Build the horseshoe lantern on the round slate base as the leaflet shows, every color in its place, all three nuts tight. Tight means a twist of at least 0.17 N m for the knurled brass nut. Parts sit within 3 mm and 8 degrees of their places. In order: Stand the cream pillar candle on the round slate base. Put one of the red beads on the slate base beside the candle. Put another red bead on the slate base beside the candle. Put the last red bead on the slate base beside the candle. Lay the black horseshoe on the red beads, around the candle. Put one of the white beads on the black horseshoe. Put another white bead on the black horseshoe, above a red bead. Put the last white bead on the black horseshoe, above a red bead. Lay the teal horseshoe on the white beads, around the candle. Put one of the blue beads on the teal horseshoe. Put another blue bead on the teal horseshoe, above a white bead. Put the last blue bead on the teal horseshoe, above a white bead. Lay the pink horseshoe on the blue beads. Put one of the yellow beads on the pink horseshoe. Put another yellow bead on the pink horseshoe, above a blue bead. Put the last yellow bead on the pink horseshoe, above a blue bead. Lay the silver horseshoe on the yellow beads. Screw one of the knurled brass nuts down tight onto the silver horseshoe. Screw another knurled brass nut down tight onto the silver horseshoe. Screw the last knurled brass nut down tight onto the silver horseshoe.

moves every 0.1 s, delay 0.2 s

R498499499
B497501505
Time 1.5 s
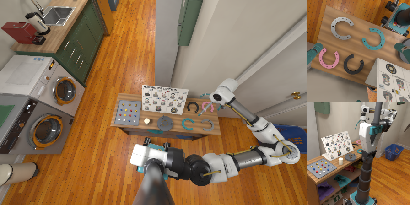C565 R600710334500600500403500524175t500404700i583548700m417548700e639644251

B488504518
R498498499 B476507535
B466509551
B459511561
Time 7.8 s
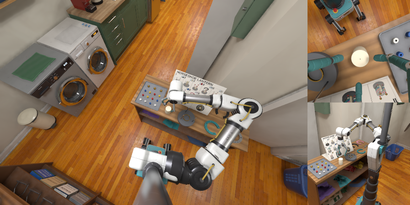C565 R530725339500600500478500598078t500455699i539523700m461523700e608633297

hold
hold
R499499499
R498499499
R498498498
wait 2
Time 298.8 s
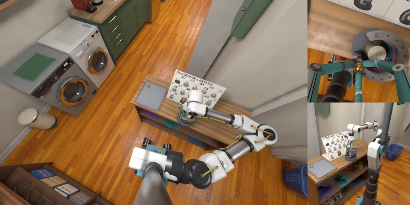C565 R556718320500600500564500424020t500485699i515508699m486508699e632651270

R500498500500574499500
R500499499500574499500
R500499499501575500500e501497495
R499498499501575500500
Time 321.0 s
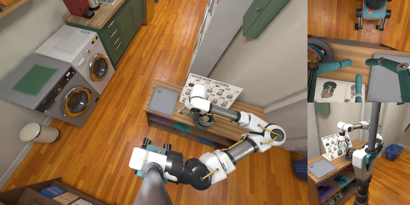C565 R554704322500600500425500566028t500479698i518510698m483510698e628640273

R466505553500471500500
R466509552501462500500e466509544
R466512552501457500500e465508540
R466514552502453500500
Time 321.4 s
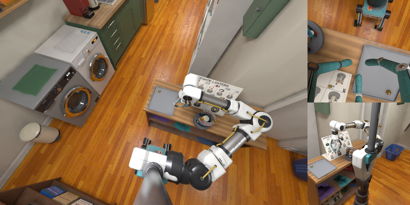C565 R544704339500600499411500546034t500476700i520512700m480511700e616641290

R467516551501450500500
R467516551501447500500
R467518550501445500500e458515532
R467519550502445500500e457515529
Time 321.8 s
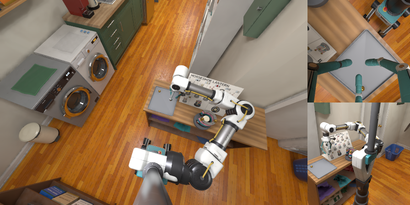C565 R532708357500600499401500490034t500476700i520512700m480512700e602644303

R467520551502445501500e453514528
R468524549502447500500e451516526
R470528547501448500500e451517522
R473535542502451500500e453521519
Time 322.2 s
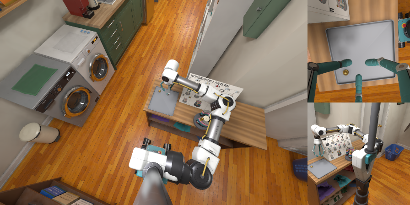C565 R521716375500600499428499431034t500476700i520512700m480512700e585650314

R477541536502455500500e457524515
R483546525502460500500e469525509
R490546515502467500500
R495537507501479501500
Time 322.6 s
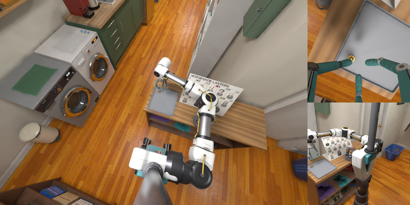C565 R513729390500600499478499402034t500476700i520512700m480512700e570657320

R499527502501490500500
R499514500
R499506499501499500500
hold
